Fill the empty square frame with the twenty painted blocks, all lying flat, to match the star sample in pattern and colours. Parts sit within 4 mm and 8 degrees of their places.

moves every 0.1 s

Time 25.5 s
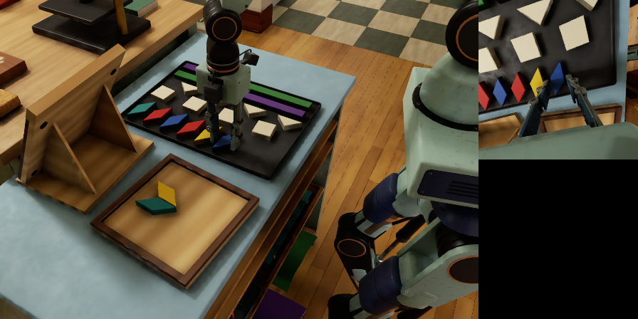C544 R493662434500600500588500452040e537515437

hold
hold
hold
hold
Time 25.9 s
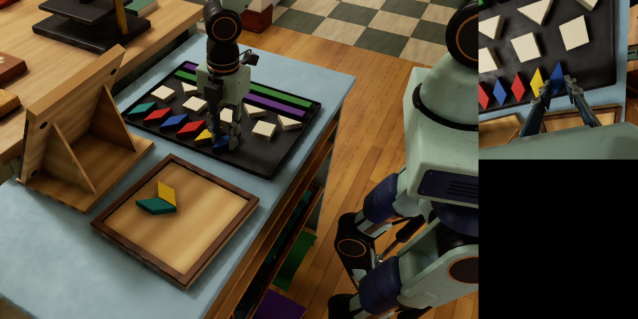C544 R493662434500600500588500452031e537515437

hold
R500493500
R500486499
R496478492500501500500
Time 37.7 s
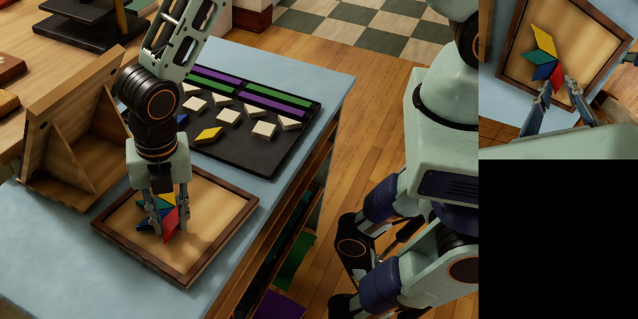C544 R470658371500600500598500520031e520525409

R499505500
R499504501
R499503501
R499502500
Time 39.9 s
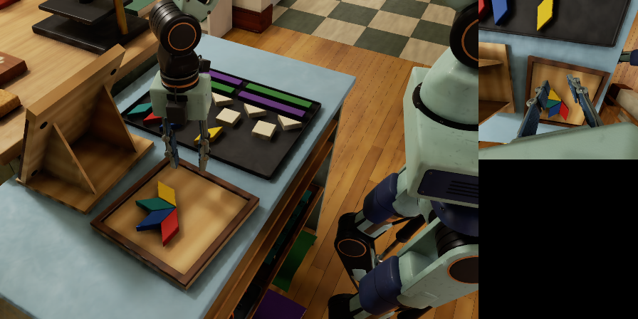C544 R476650407500600500599500485044e532515426

R512501563500516500500
R512502562500516499500
R512504559501516499500
R510508551501514500500
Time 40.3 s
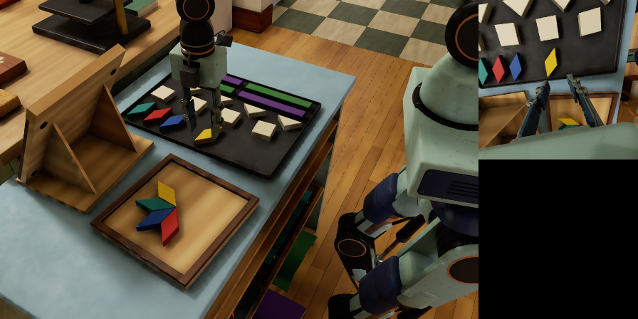C544 R482651434500600500592500461044e539514437

R508510540500511500500
R505511526500507500500
R502511512501504500500
R500507503501502500500
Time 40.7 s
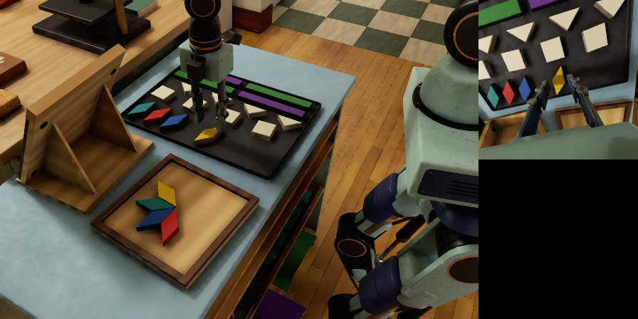C544 R484656443500600500588499452044e540517442

R500503500
hold
R500500500
hold
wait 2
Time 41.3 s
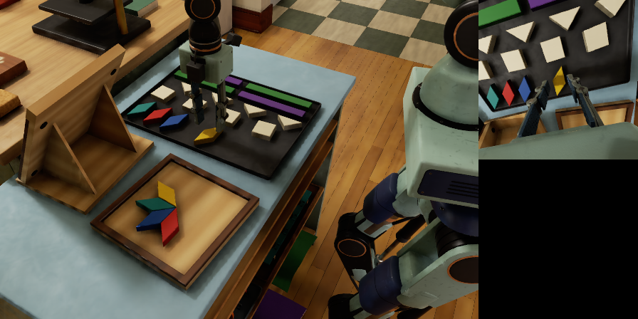C544 R484656443500600500588500452044e539517442

R500503500
R500506500
R500509500
R500511500500501500500
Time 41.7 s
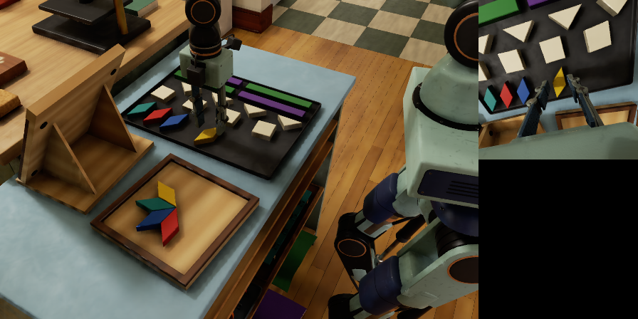C544 R484659443500600500588500452044e538518442

R500509499
R499506499
R500503500
R500502500
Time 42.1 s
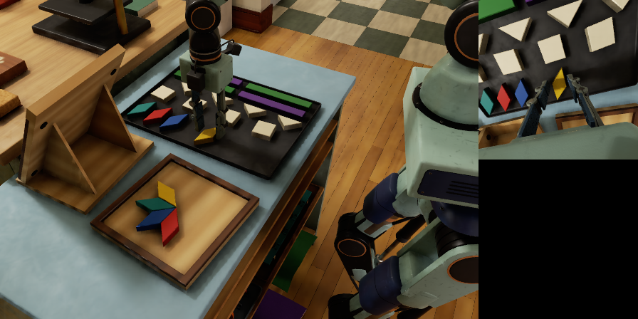C544 R484662443500600500587500451044e536520443

hold
hold
R500500500500500500483
hold
hold
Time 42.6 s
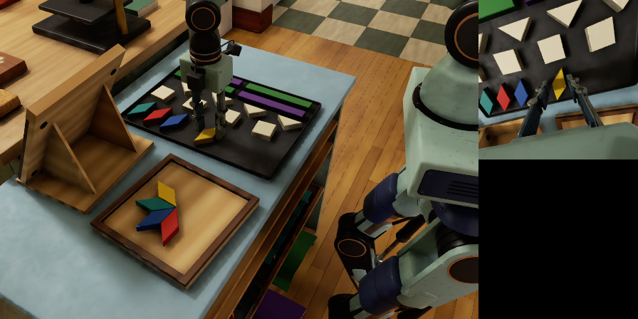C544 R484662443500600500587500452038e536520443

hold
hold
hold
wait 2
R500494500
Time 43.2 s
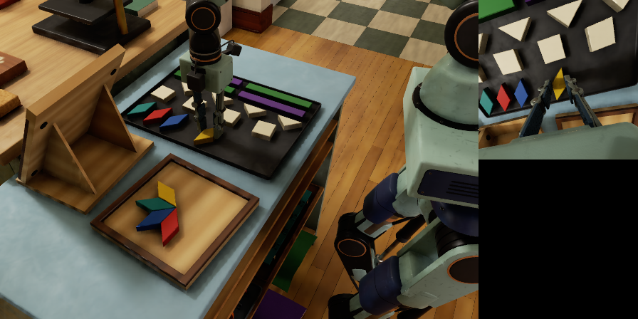C544 R484662443500600500587500452031e536520443

R500487499500501500500
R500480495500506500500
R500478490500512500500
R499479479500518500500
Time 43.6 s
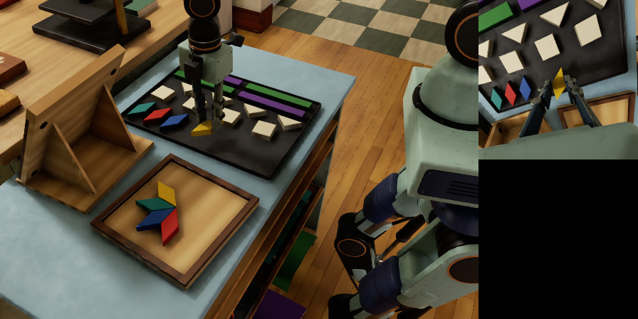C544 R483653440500600500580500441031e539515439

R498482469499523499500
R497487463499525499500
R497492461500526500500
R498495460500526500500
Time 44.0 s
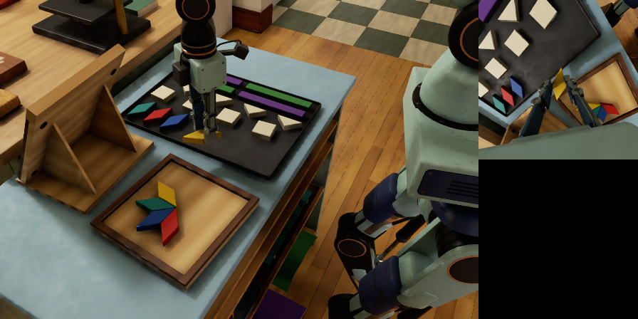C544 R482648424500600500552500415031e538509427

R498497459500526500500
R497498460500526500500
R498500460499525500500
R498500459499526500500
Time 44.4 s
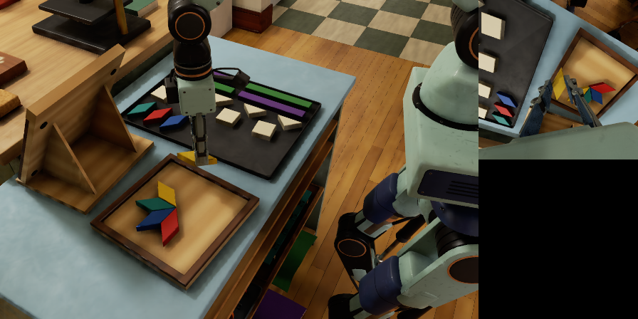C544 R481647408501600500520500402031e536508414

R497500459500526500500
R497501459500526500500
R497502460500525500500
R497503461499525500500
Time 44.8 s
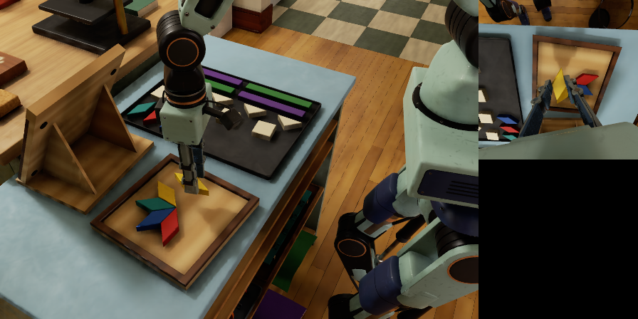C544 R480648388501600500475500403031e534508400

R498505462499524500500
R499508468500521500500
R498509476500517501500
R499509486500512501500
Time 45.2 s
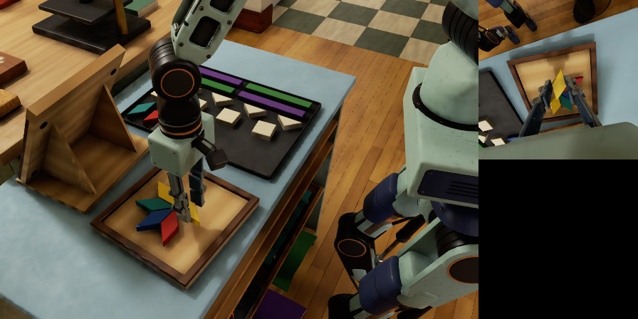C544 R479652375500600500448500415031e532511389

R500508494500507500500
R499505498
R499503499
hold
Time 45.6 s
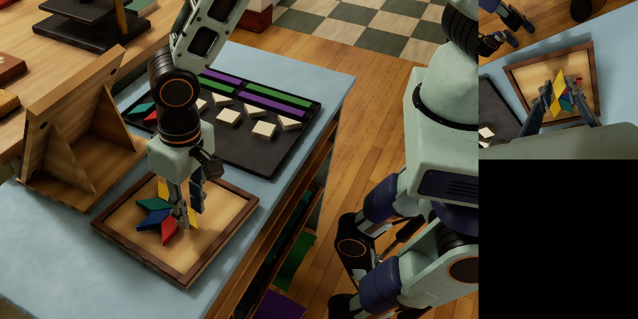C544 R479654374501600500444501417031e530513387

hold
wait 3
R501501500
R501503500
R501505500
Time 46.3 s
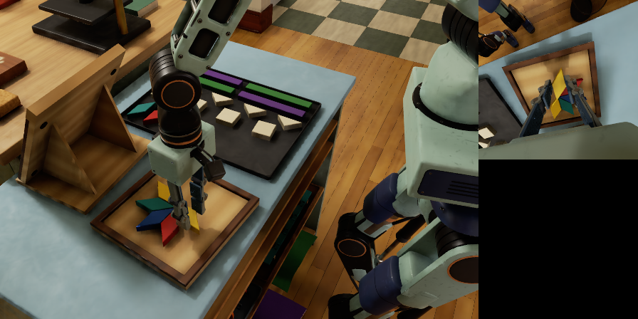C544 R479654374501600500445500417031e530513387

R501506500
R500505500
R500505500
R500505500
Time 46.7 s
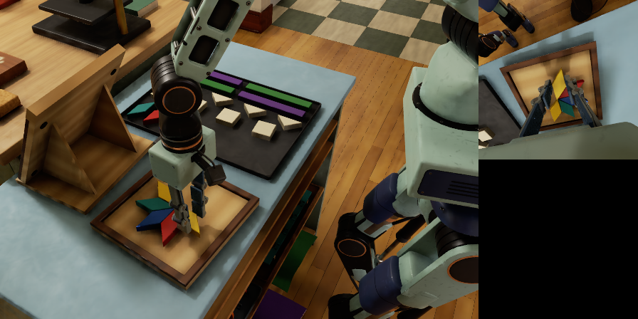C544 R479657374501600500445500417031e529514387

R500506500
R499506500
R498505501
R497503501
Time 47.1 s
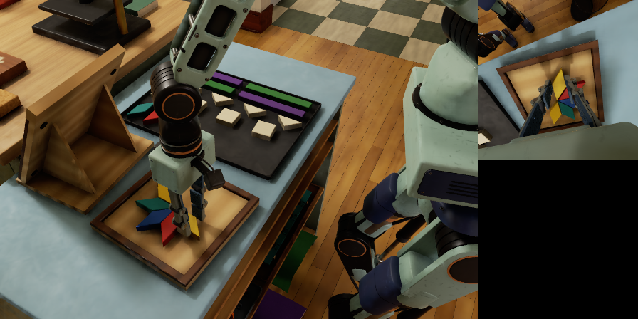C544 R479659375501600500445501417031e527516386

R498502500
hold
R500501500
hold
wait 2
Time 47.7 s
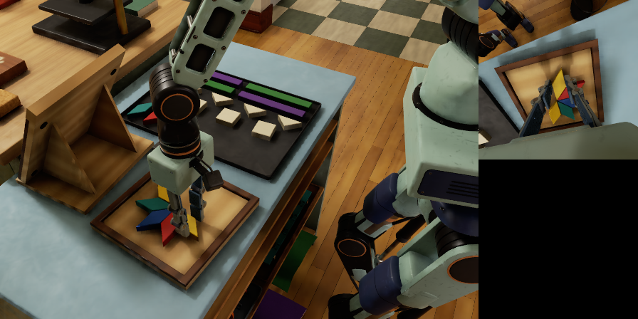C544 R478660374501600500445500417031e527517386

R500500500500500500515
R500500500500500500506
hold
hold
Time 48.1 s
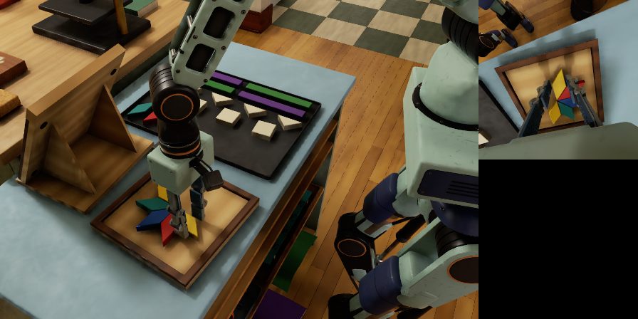C544 R478660375501600500445500417037e527517386

hold
hold
R500493500
R501486503500499500500
R504482515500493500500
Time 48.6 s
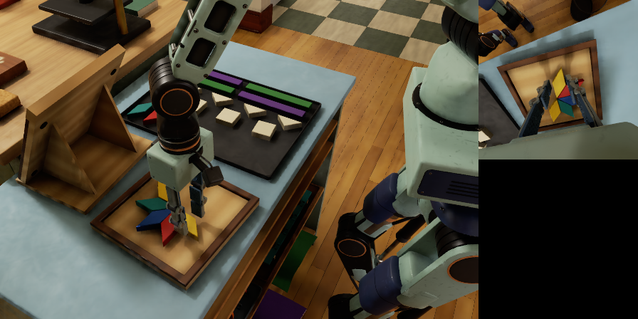C544 R479657375501600500445500416037e529515387

R508481530500486500503e511484528
R511485546500481500500
R514491557500477500500
R515496561500475499500
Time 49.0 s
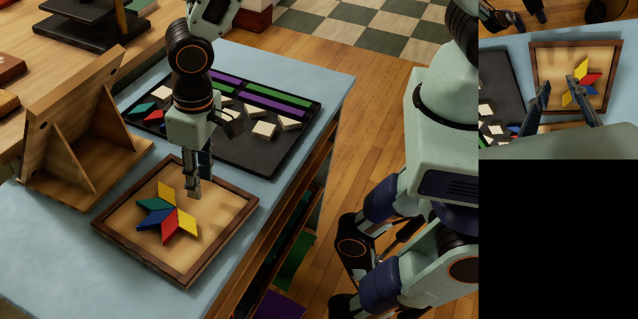C544 R483650394500600500470500404040e534508402

R514499562500475499500
R509500563500475500500
R503500563501475500500
R492500563501475500500
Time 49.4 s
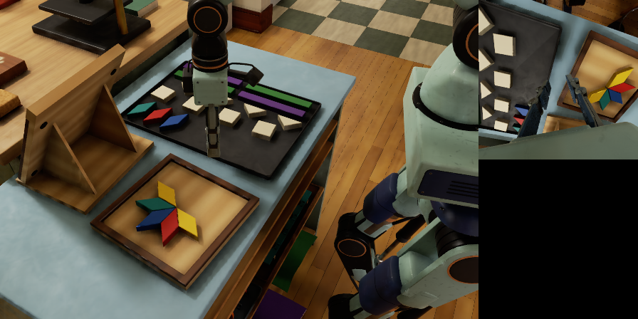C544 R488650418500600500504500400040e538507421

R481500559500475500500
R469500554500475499500
R459500548501475500500
R452500540501475500500
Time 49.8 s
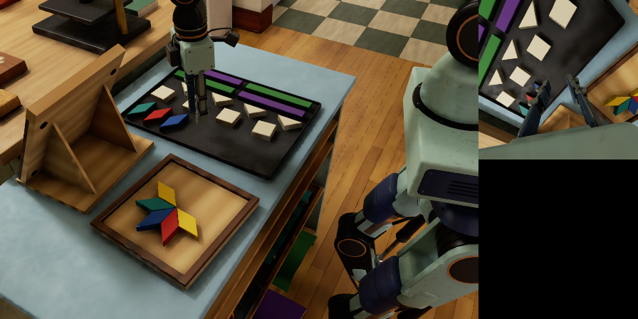C544 R475650445501600499546499411040e536517438

R447500535501474501500
R445502532501475501500
R447504530501476501500
R452508525501478501500
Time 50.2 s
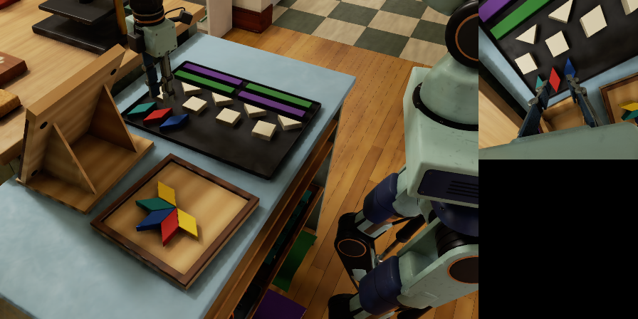C544 R455650459501600499572499431040e527536446

R461511521501482501500
R476512512501488501500
R489511504501493502500
R495507500
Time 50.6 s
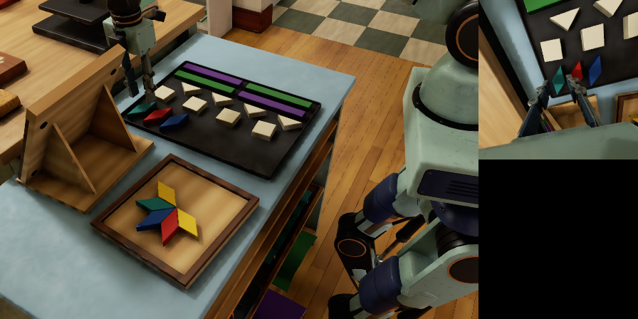C544 R441656467501600500587499451040e520553447

R497503500
hold
R500500499500500500500
R500500499
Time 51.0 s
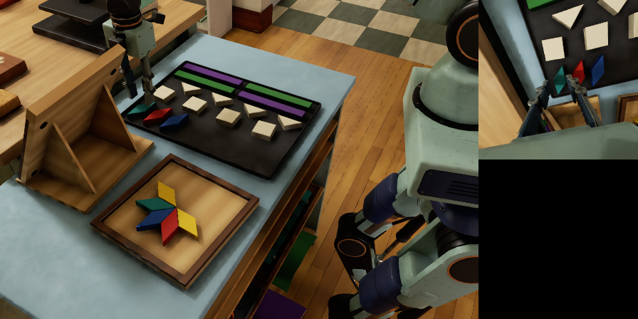C544 R440656467500600500587500451040e520553447

hold
hold
R500500500
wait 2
R500503500
R501506501500499500500
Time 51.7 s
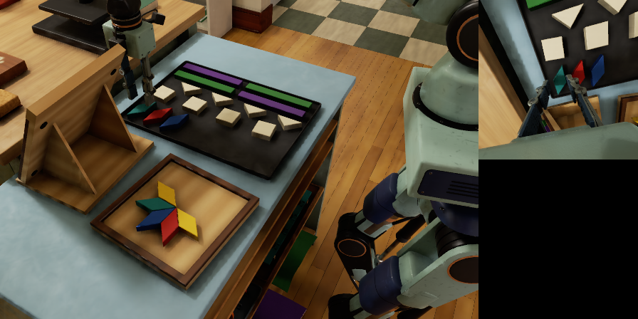C544 R440657467500600500587500451040e520553447

R501510501
R501512500
R500511500
R500507500
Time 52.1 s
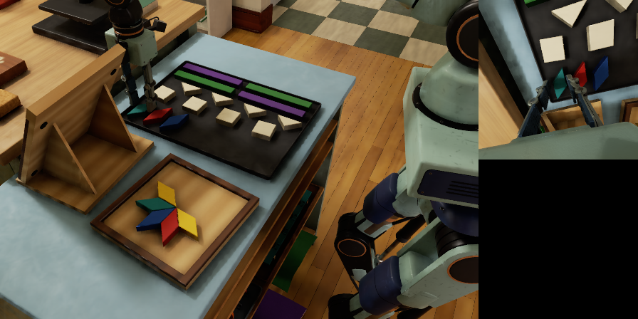C544 R441662467500600500588500452040e519556447

R501504500
hold
R501500500
hold
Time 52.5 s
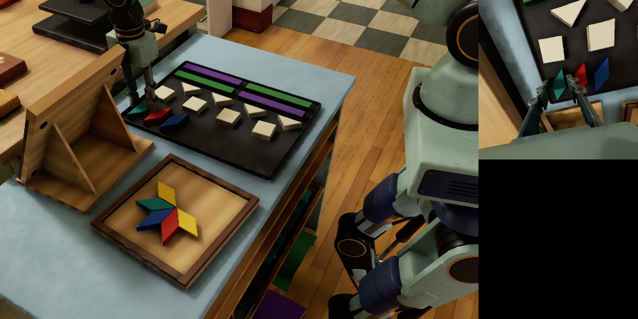C544 R441662467500600500588500452040e519556447

R500500500500500499487
hold
hold
hold
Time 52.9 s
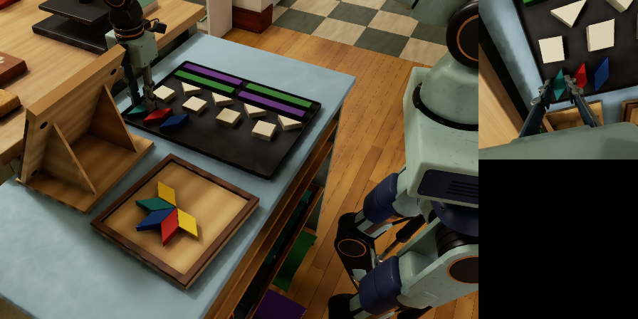C544 R441663467501600500588499452031e519557447

hold
hold
R500493500
R502485499
R509476496500503500500
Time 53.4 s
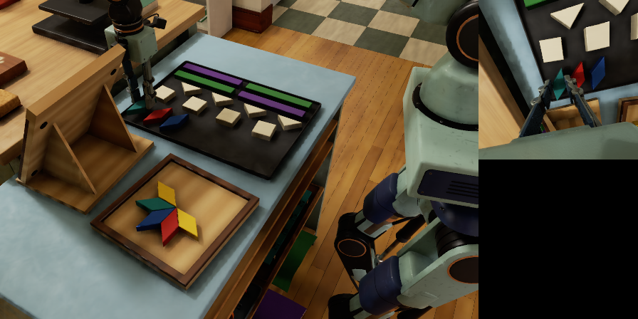C544 R442658467501600500587499451031e519554447

R519471492500507500500
R535474485500511500500
R549482479499513500500e531444501
R556490476499513499500e532450498
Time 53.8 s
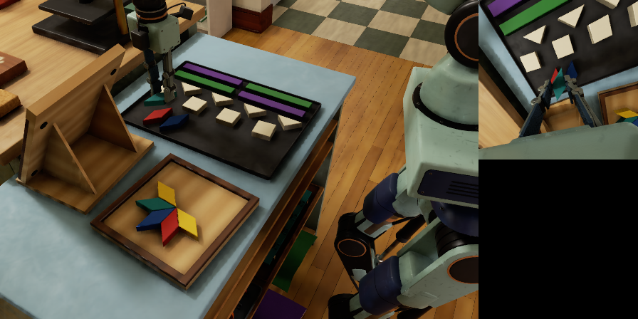C544 R458648459499600500578501437031e530532447

R558495474499513499500
R556499471499513499500
R553501467499513498500
R545501459499514498500
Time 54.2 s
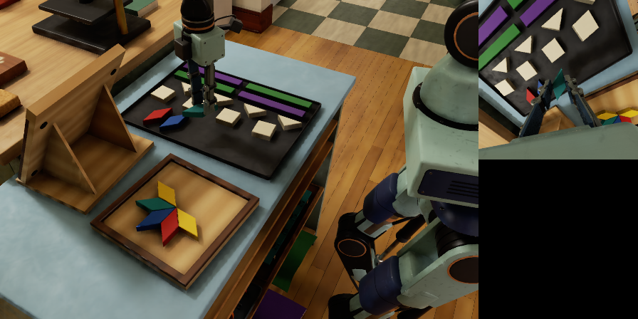C544 R483648446500600500564500423031e541514440

R536501450499514499500
R523500443500513499500
R510500439500513499500
R499501437499513499500
